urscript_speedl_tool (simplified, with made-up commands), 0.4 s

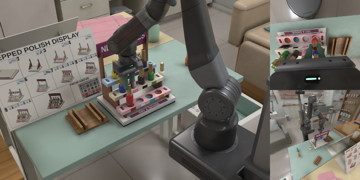R -50 762 1093, 0 100 0, -82 0 -58, 17. Base. Camera 921, -2 58 81, 100 3 0

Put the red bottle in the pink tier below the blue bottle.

speedl(in_tool([0.001, -0.004, 0.002, 0.00, 0.00, 0.00]), a=5)
rq_move(224)
set_base([0.000, 0.000, 0.000])
